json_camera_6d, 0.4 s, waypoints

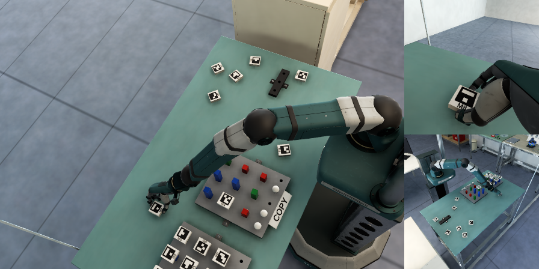R -172 276 1357, -14 83 55, -87 -37 33, 27, tips 16 17 124, 15 73 125, 7 44 63. Base. Camera 1322, -15 -45 -88
{"arm": {"position": [-0.172, 0.276, 1.357], "rotation": [-0.477, 0.426, -0.769, -0.867, -0.371, 0.332], "gripper": 0.027, "thumb": [0.016, 0.017, 0.124], "index": [0.015, 0.073, 0.125], "middle": [0.007, 0.044, 0.063]}, "base": [0.000, 0.000, 0.000]}

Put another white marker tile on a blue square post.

{"arm": {"position": [-0.174, 0.273, 1.349], "rotation": [-0.394, 0.581, -0.712, -0.919, -0.269, 0.288], "gripper": 0.012, "thumb": [0.015, 0.026, 0.123], "index": [0.016, 0.064, 0.123], "middle": [0.007, 0.045, 0.062]}, "base": [0.000, 0.000, 0.000]}
